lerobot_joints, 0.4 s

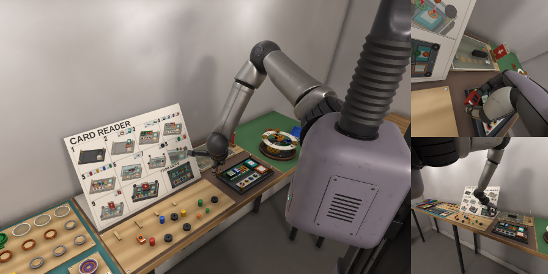R joints 120 45 9 118 60 63 -18, 370 -337 65, 0 0 -100, 10 -100 0, 11, tips 13 23 104, 12 56 105, 5 38 53, -8 36 47. Torso joints 837. Base. Camera 170 487 724, 25 -82 -52, -94 -32 6
{"j1.pos": 119.7, "j2.pos": 44.9, "j3.pos": 9.5, "j4.pos": 118.4, "j5.pos": 60.5, "j6.pos": 63.4, "j7.pos": -17.6, "grip.pos": 14, "thumb_x.pos": 13.2, "thumb_y.pos": 22.8, "thumb_z.pos": 104.4, "index_x.pos": 12.5, "index_y.pos": 55.8, "index_z.pos": 105.3, "middle_x.pos": 5.3, "middle_y.pos": 37.7, "middle_z.pos": 52.6, "ring_x.pos": -8.2, "ring_y.pos": 35.7, "ring_z.pos": 47.3, "t1.pos": 836.7, "forward.pos": 0.0, "left.pos": 0.0, "turn_left.pos": 0.0}

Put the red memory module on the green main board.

{"j1.pos": 131.0, "j2.pos": 51.1, "j3.pos": -10.2, "j4.pos": 126.2, "j5.pos": 22.7, "j6.pos": 50.9, "j7.pos": -27.6, "grip.pos": 0, "thumb_x.pos": 14.6, "thumb_y.pos": 38.6, "thumb_z.pos": 99.5, "index_x.pos": 15.0, "index_y.pos": 39.9, "index_z.pos": 100.4, "middle_x.pos": 5.3, "middle_y.pos": 37.7, "middle_z.pos": 52.5, "ring_x.pos": -8.2, "ring_y.pos": 35.8, "ring_z.pos": 47.3, "t1.pos": 837.0, "forward.pos": -0.1, "left.pos": -0.1, "turn_left.pos": 0.0}
